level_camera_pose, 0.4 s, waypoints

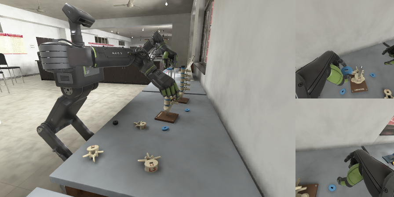R 103 188 607, 32 91 28, 66 0 -75, 38, tips 15 11 124, 15 83 125, 7 44 74, -10 40 66, -22 40 60. L 133 85 864, -11 88 -46, -97 -1 23, 16, tips 16 -25 124, 15 -68 125, 7 -44 66, -10 -42 59, -21 -41 53. Base. Camera 391, 0 31 95, 100 1 0
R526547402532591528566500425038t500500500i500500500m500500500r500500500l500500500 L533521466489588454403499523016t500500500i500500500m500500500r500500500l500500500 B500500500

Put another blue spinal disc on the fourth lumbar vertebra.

R526547402532591528565500424037r500500499 L535518460492588454402500519001t500495499i500506499m500499498r500500499l500499499
